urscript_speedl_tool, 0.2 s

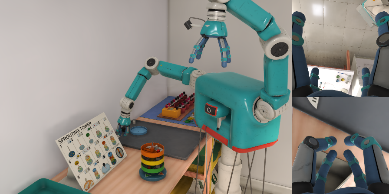R -164 824 1764, -17 98 9, 63 18 -76, 22, tips 0 -18 123, 18 0 123, 0 17 123, -18 0 123. L 210 201 988, -8 100 -4, -39 0 92, 126, tips 0 73 123, 73 0 123, 0 -73 123, -73 0 123. Base. Camera 916, -1 31 95, 100 2 0

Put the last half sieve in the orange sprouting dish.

speedl(in_tool([0.048, -0.182, 0.073, 0.09, -0.05, 0.59]), a=5) # right
rq_move(211) # right
set_thumb([0.000, 0.000, 0.000]) # right
set_index([0.000, 0.000, 0.000]) # right
set_middle([0.000, 0.000, 0.000]) # right
set_ring([0.000, 0.000, 0.000]) # right
speedl(in_tool([0.000, 0.000, 0.000, 0.00, 0.00, 0.00]), a=5) # left
rq_move(0) # left
set_thumb([0.000, 0.000, 0.000]) # left
set_index([0.000, 0.000, 0.000]) # left
set_middle([0.000, 0.000, 0.000]) # left
set_ring([0.000, 0.000, 0.000]) # left
set_base([0.000, 0.000, 0.00])
